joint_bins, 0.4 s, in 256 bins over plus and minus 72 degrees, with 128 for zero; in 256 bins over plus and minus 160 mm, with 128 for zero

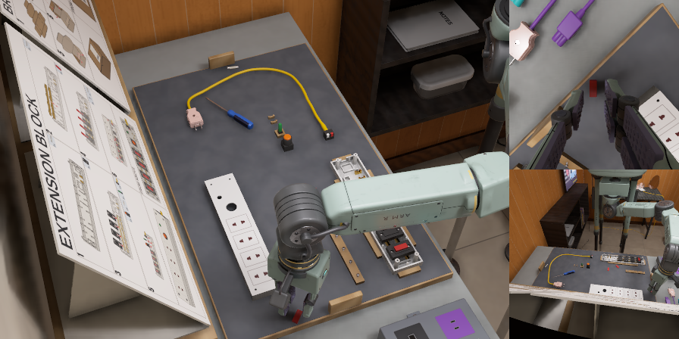R joints -67 105 96 76 74 88 -56, 754 290 63, -1 0 -100, 74 -67 0, 24. Torso joints 605. Base. Camera 972 861 1124, -17 -63 -76, -96 28 -2

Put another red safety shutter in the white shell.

129 127 129 127 128 128 128 52 128 128 128 128
